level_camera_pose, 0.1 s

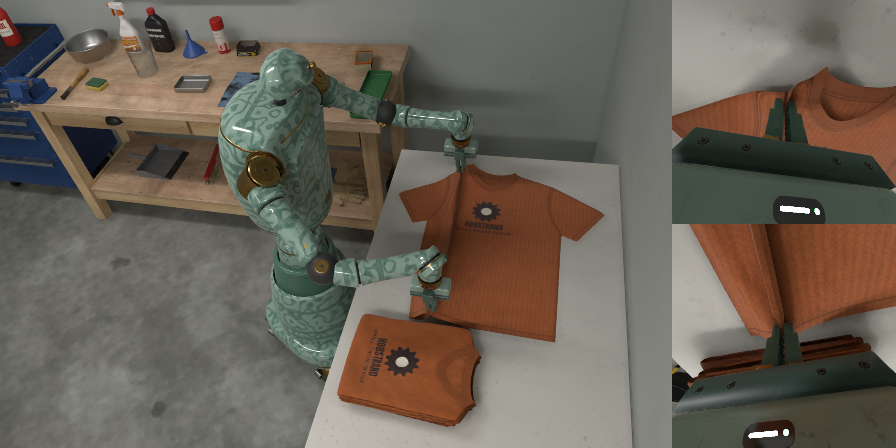R 81 1430 1018, 0 100 1, 96 0 -28, 4. L 256 1430 1615, 0 100 0, 95 0 -30, 5. Base. Camera 1486, -10 71 70, 99 14 0
R520858504500600501596500472004 L564858654500600500595500470005 B500500500

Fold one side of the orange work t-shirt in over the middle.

R521851504500600501596500472001 L564851654500600500596500471007
